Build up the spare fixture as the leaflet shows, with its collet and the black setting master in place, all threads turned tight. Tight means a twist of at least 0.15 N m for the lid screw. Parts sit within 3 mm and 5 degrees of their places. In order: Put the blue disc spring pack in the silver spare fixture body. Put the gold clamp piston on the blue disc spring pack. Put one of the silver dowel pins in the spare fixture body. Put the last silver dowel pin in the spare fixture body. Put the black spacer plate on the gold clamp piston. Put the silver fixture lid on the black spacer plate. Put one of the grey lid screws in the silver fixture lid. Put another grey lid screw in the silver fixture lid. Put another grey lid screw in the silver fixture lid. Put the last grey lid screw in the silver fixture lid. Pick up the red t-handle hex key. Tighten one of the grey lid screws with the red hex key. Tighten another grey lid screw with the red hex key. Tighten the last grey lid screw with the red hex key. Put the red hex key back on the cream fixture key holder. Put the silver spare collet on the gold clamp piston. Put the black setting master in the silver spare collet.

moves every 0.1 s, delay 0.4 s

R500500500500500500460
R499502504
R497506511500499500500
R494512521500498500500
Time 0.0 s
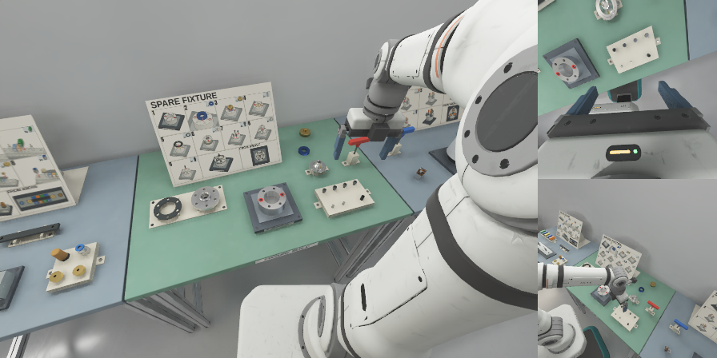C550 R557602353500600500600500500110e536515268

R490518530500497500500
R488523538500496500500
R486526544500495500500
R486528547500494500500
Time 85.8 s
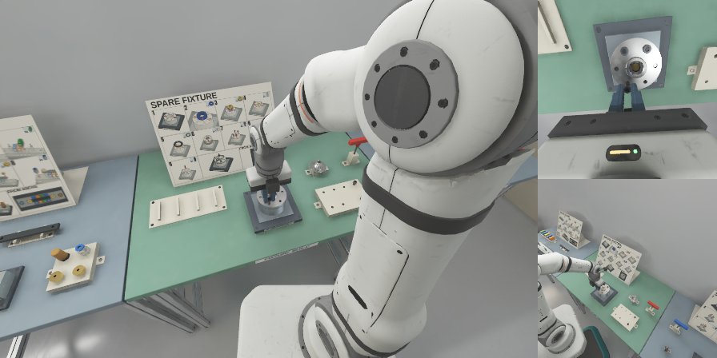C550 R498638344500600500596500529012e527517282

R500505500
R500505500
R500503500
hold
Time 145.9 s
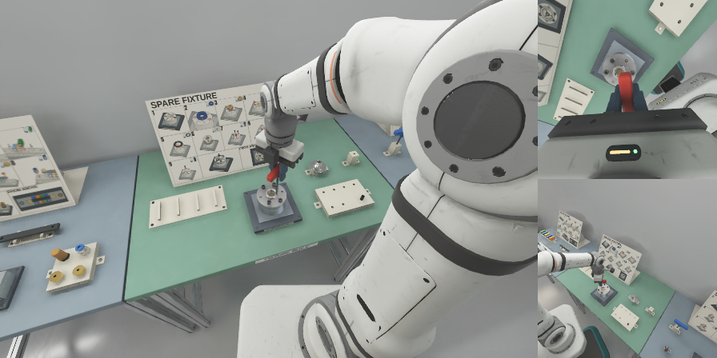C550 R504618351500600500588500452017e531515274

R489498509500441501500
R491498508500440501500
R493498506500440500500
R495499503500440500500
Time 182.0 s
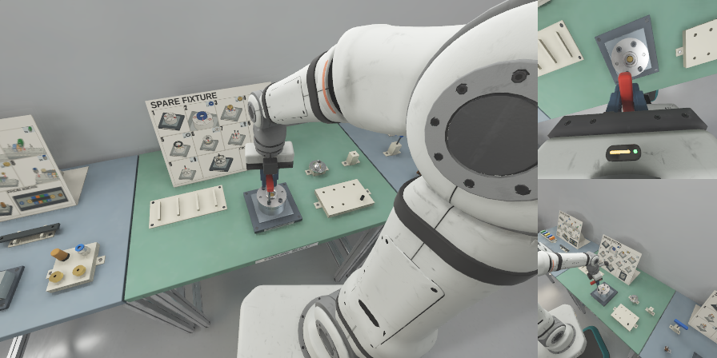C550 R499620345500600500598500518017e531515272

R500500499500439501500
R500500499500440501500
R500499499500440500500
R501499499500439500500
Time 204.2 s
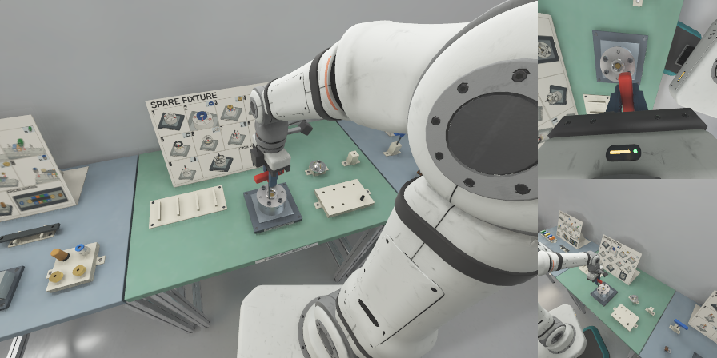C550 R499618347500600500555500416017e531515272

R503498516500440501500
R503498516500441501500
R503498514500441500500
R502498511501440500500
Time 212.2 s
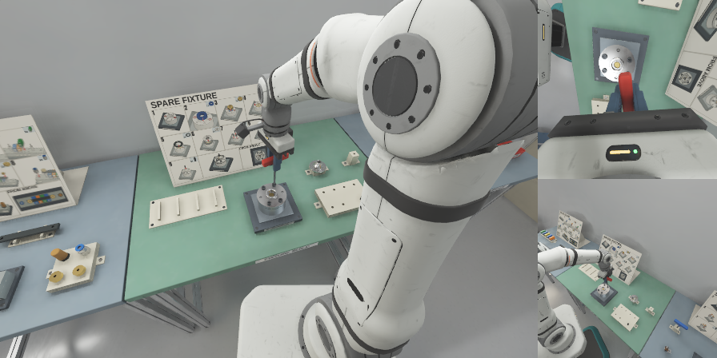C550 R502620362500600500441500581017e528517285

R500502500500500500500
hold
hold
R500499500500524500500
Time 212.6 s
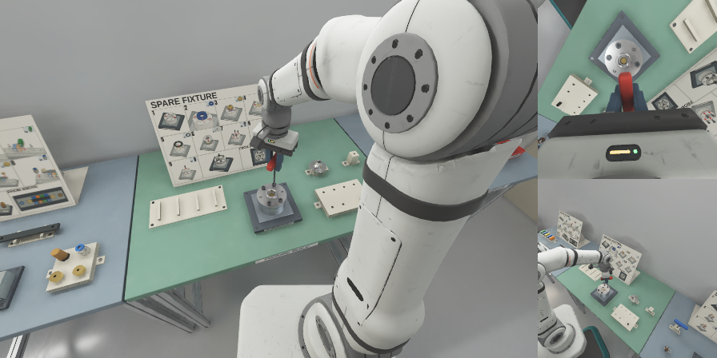C550 R502621362500600500409500542017e528517285

R499499500500549499500
R499499500500559499500
R500499500500560499500
R500499501500560500500
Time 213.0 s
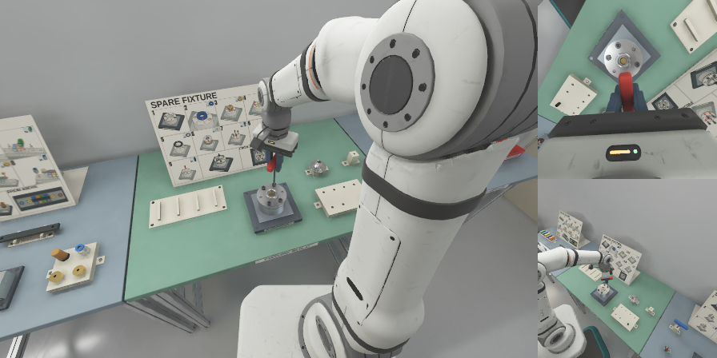C550 R502622362500600500409500542017e528517286

R500499501500560500500
R500499501500560500500
R500499501500560499500
R500499501500560500500
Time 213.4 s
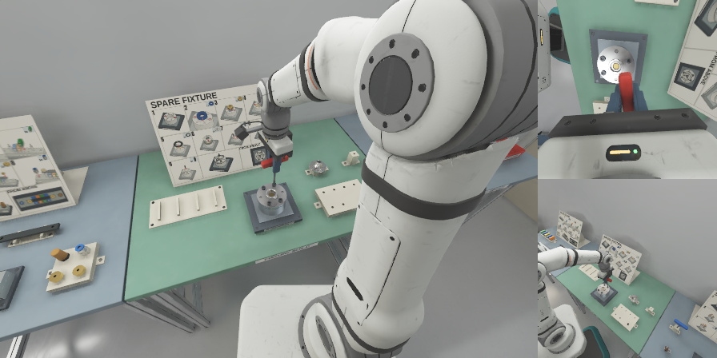C550 R502622362500600500466500594017e528517286

R501499500500560500500
R501499500500561500500
R501499500500561500500
R501499500499560500500
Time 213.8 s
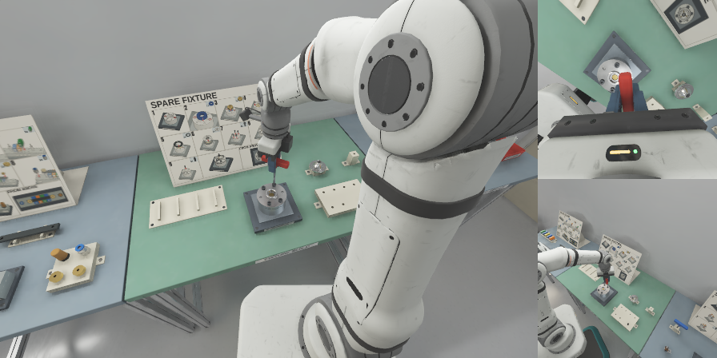C550 R502622362500600500551500586017e527517286

R501499500500560500500
R501499499500560500500
R501499499500560500500
R501499499500560500500
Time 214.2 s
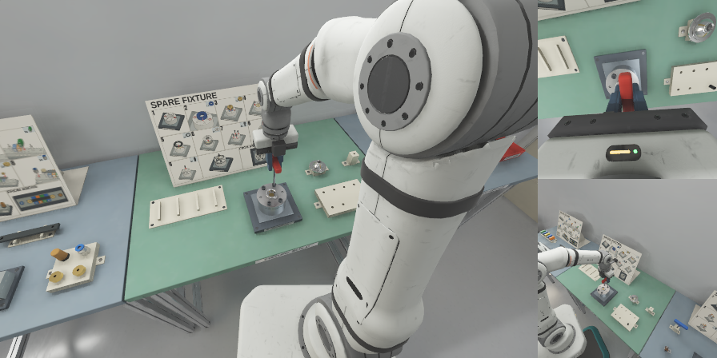C550 R503622363500600500599500514017e528517286

R500499499500560499500
R500499499500560499500
R500499499500560500500
R500500499500560500500
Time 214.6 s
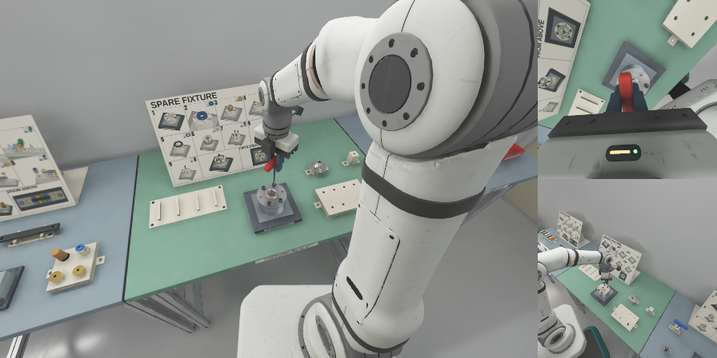C550 R503622362500600500574500432017e528517286

R500500499500560500500
R500500499500560500500
R500499499500556500500
R499496499500535499500
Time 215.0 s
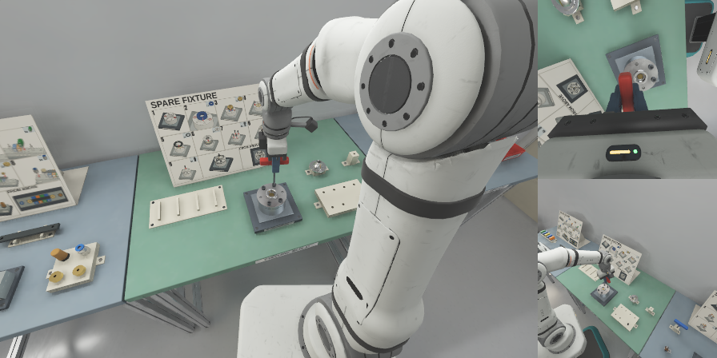C550 R503622362500600500494500400017e528517286

R500493500500509499500
R500494500500478500500
R501498501500453501500
R500500501500442501500
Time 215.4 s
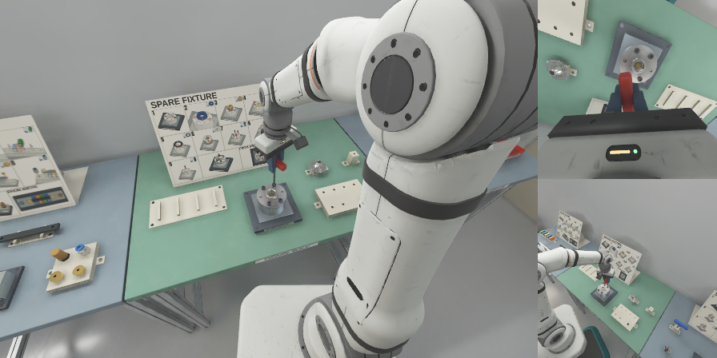C550 R503622362499600500420499440017e528517286

R500500501500440501500
R500499501500440501500
R500499501500440500500
R500500501500439500500
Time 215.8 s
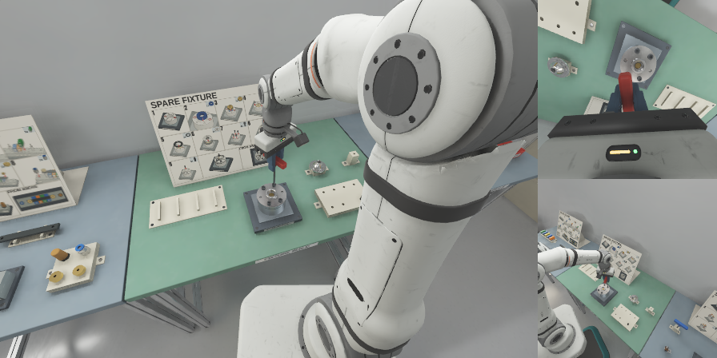C550 R503620362500600500437500423017e528517285

R500500500500439501500
R500500500500440501500
R499500500500440500500
R499499500500439500500
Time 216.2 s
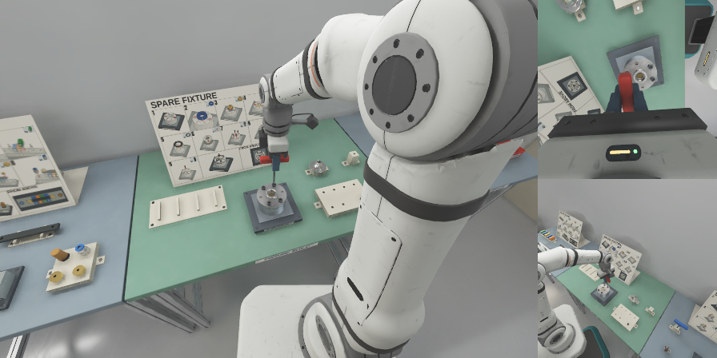C550 R503620362500600500520500402017e528517285

R499499501500439501500
R500500500500440501500
R499500500500440500500
R499500499500440500500
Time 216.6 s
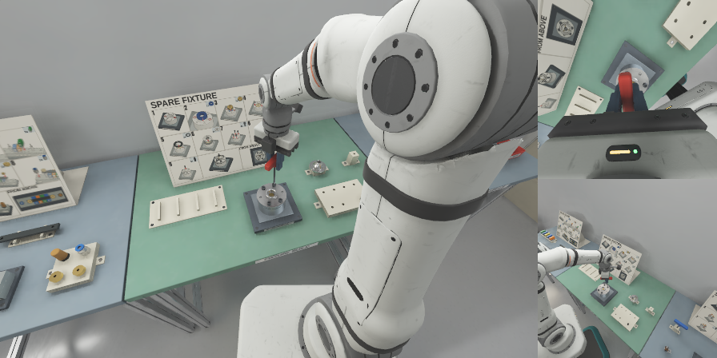C550 R503620362500600500589500454017e528517286

R499500499500439500500
R500500499500439501500
R500499499500440501500
R500499499500440500500
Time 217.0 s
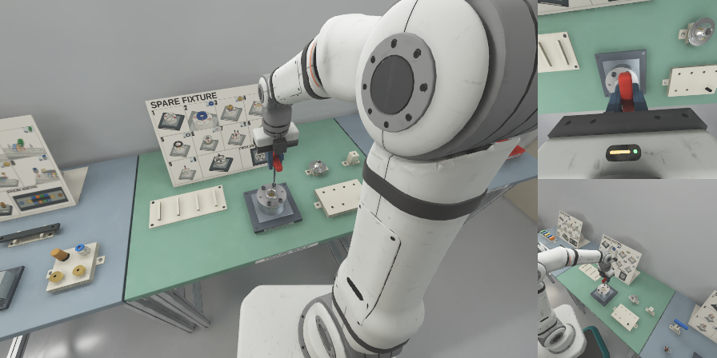C550 R503620363500600500591500540017e528517286

R500499499501439500500
R500500499500439501500
R501500499500440501500
R501500500500442500500
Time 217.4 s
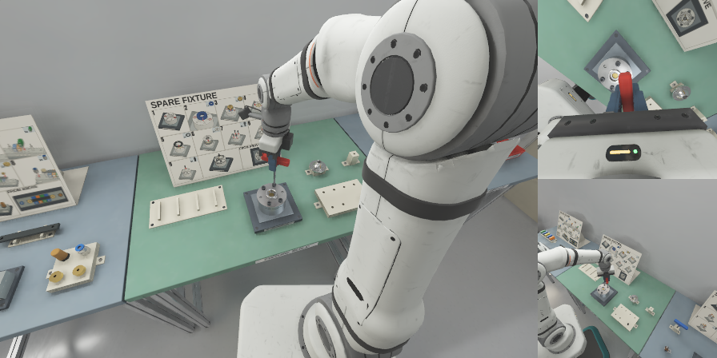C550 R502620362500600500526501597017e528517286

R500500499500447500500
R500502499500467500500
R500505500500488501500
R500504500
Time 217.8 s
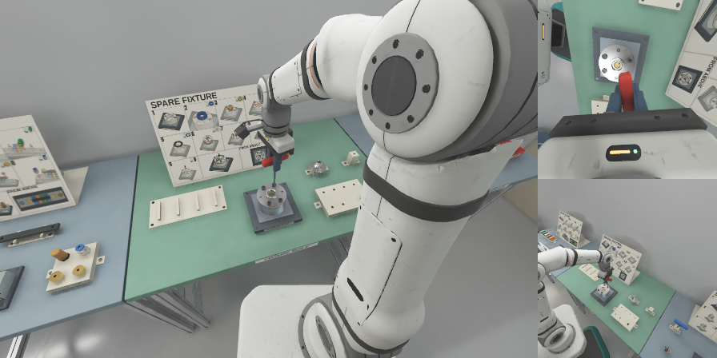C550 R502620362500600500441500581017e528517285

R501502500500500500500
hold
hold
R500500500500524499500
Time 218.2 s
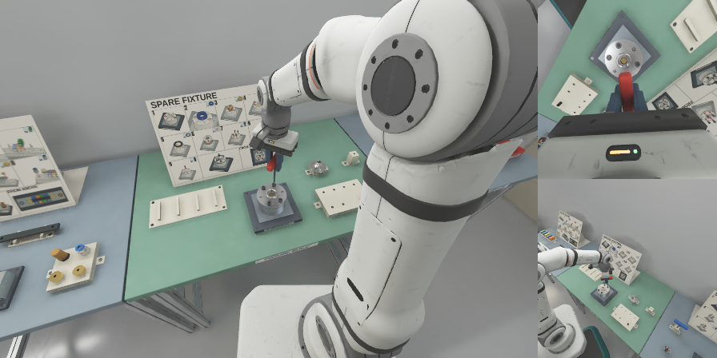C550 R502621362500600500409500542017e528517286

R499500500500549499500
R500500500500559499500
R500500501500560499500
R500500501500560499500
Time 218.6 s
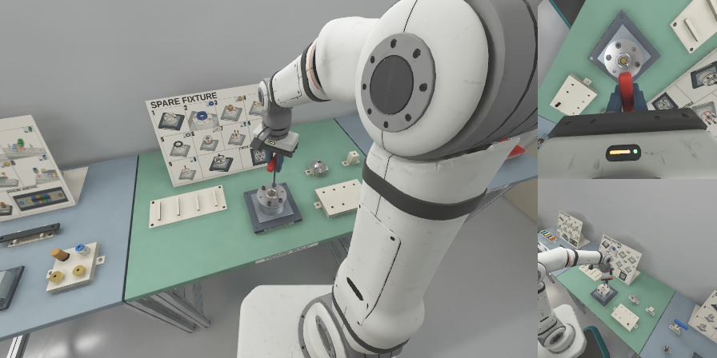C550 R503622362500600500411500545017e528517286

R500500501500560499500
R501500501500560500500
R501500501500560500500
R501500501500560499500
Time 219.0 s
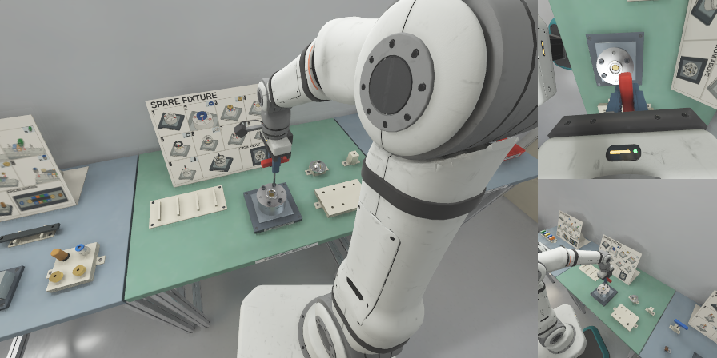C550 R502622362500600500476500597017e528517286

R501500501499560499500
R501500500500560499500
R501500500500560499500
R501500500500560499500
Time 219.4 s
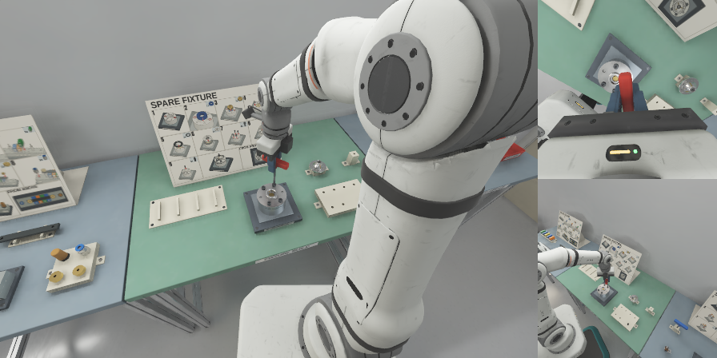C550 R502622362500600500560500580017e528517286

R501500500500561500500
R501500499500561500500
R501500499500560500500
R501500499500560500500
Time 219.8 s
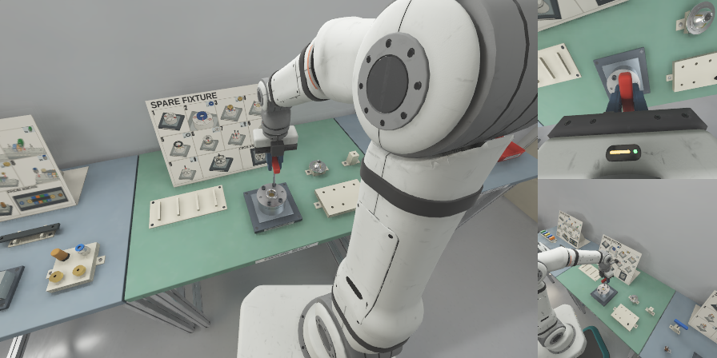C550 R503622363500600500600500504017e527517287

R501500499500560500500
R500500499500560500500
R500500499500560499500
R500500499500560499500
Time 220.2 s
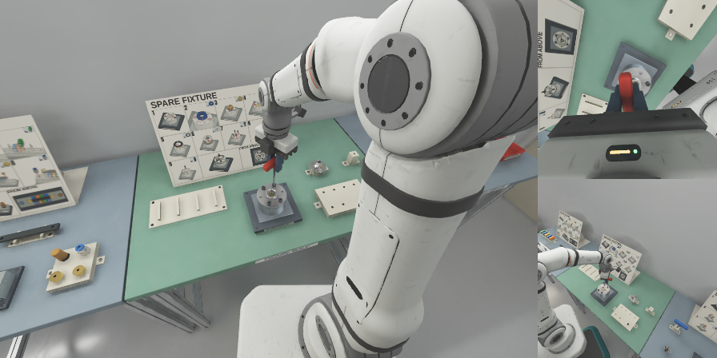C550 R503622363500600500566500425017e528517286

R500500499500560500500
R500500499500560500500
R500499499500556499500
R500496499500535499500
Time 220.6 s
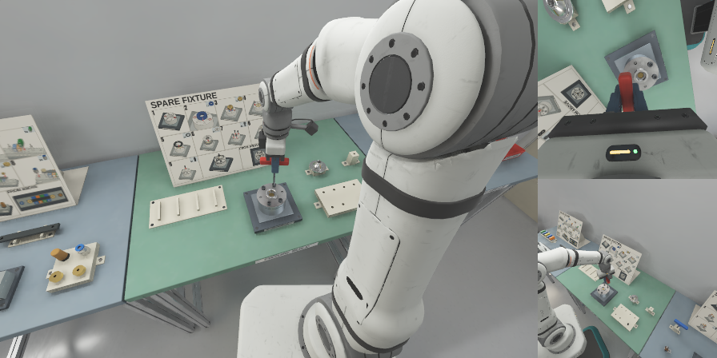C550 R503622362500600500483500401017e528517286

R500494500500509500500
R501494500500477500500
R501498501500453500500
R500499501500442500500
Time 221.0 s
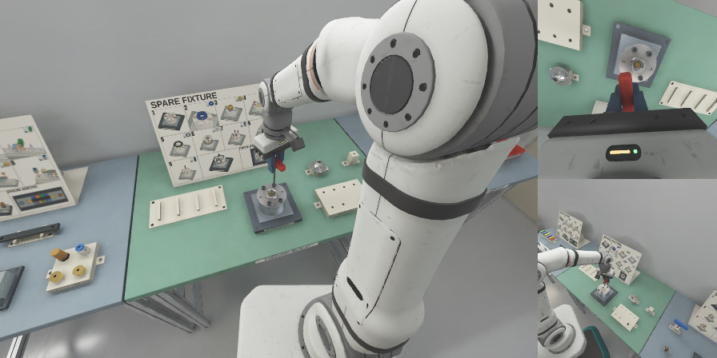C550 R503622362500600500416500445017e528517286

R500499501500440501500
R500499501500440501500
R500500501500440501500
R499500501500440500500
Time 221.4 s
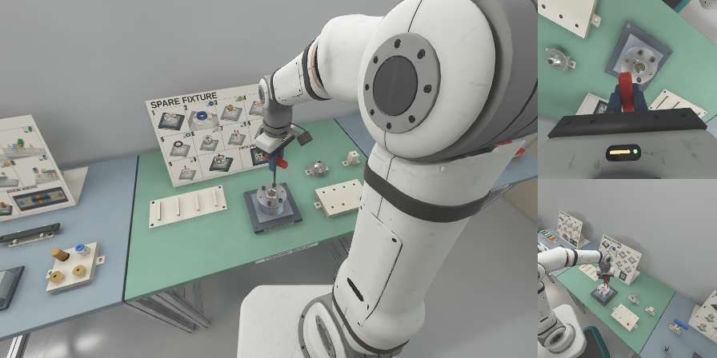C550 R503620362500600500446500416017e528517285

R499500501500440500500
R499500501500439501500
R500500500500439501500
R500499500500440500500
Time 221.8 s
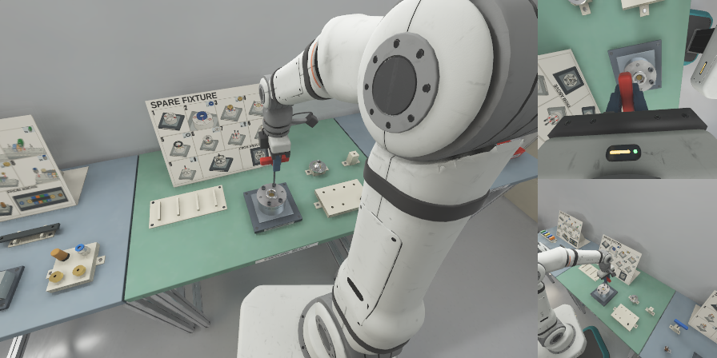C550 R503620362500600500531500405017e528517285

R499499500500440500500
R498500500500440500500
R499500499500439500500
R500500499500439500500
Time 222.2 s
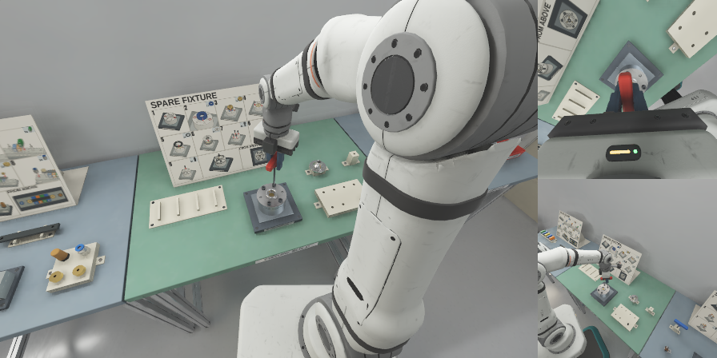C550 R503620362500600500593500464017e528517286

R500500499500440501500
R500500499500440501500
R500499499500439500500
R500499499500439500500
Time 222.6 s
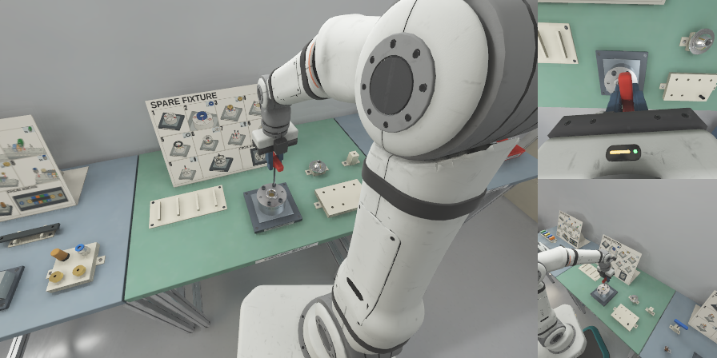C550 R502620362500600500586500551017e528517286

R500500499500440500500
R500500499500440501500
R500499499500440501500
R501499500500441501500
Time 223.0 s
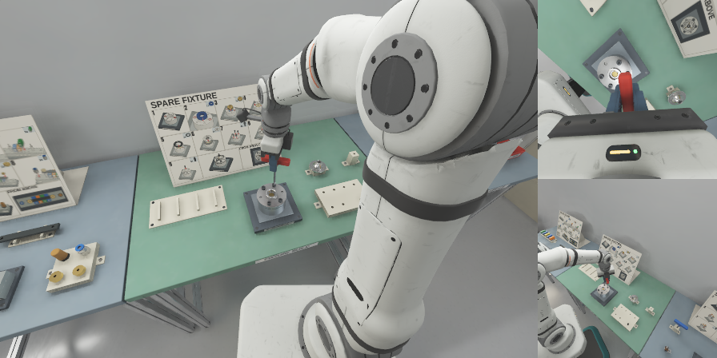C550 R502620362500600500515500599017e528517285

R501500500501447500500
R501503500501467500500
R500505499500488500500
R500505499
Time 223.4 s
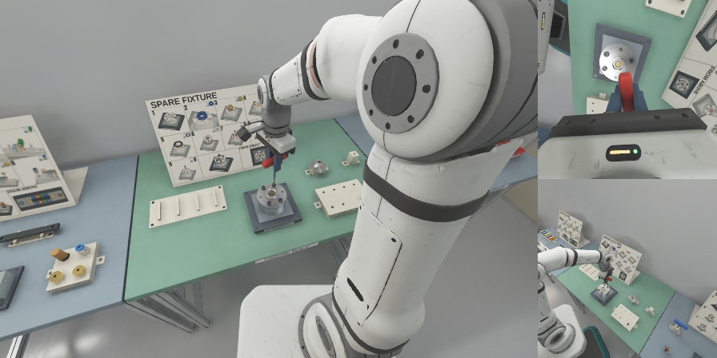C550 R502620362500600500433500574017e528517285

hold
hold
hold
R500499500500524499500
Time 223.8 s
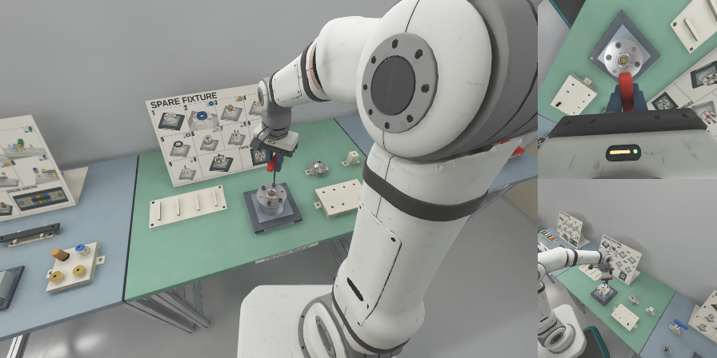C550 R502622362500600500409500542017e528517285

R500499500500549499500
R500499501500559499500
R500499501499560500500
R500499501499560499500
R500499501500560499500
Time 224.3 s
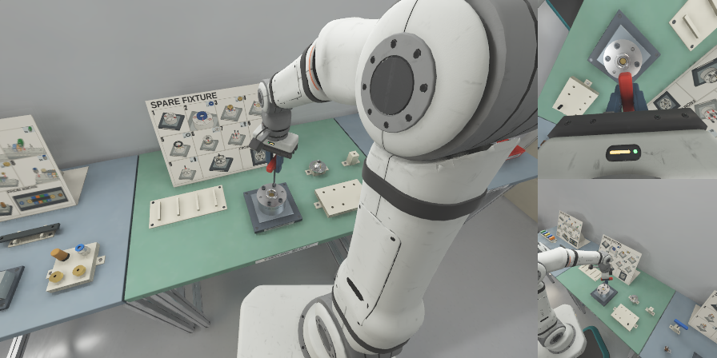C550 R502622362500600500416500554017e528517286

R500499500500560499500
R501499500500560500500
R501499500500560500500
R501499500500560499500
